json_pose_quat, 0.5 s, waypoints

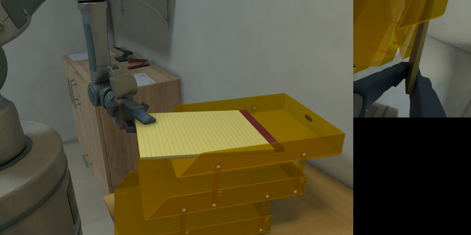R 369 14 233, 16 -99 -3, 7 -2 100, 7. Camera 143 -607 546, 40 82 -42, 89 -46 -4
{"arm": {"position": [0.369, 0.014, 0.233], "rotation": [0.695, 0.714, 0.082, 0.030], "gripper": 0.007}}

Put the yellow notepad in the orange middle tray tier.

{"arm": {"position": [0.271, 0.043, 0.379], "rotation": [0.599, 0.745, 0.256, -0.146], "gripper": 0.000}}
